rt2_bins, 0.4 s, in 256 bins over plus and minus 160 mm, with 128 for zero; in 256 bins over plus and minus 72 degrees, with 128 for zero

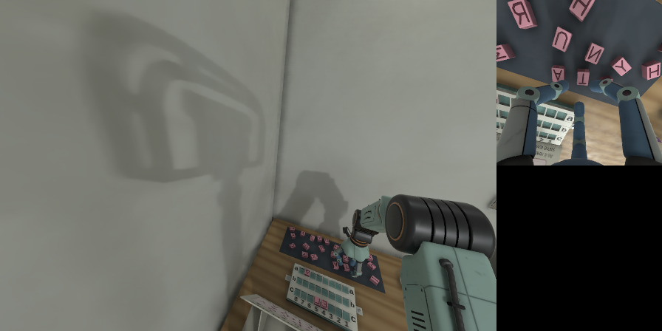R 483 -256 45, -1 0 -100, -61 -79 0, 38, tips 0 -27 147, 23 13 146, -23 13 146. Base. Camera 66 203 742, 90 -6 -44, -7 -100 0

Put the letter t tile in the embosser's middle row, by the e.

0 132 123 125 128 128 123 187 128 128 128 128 128 128 128 128 128 128 128 128
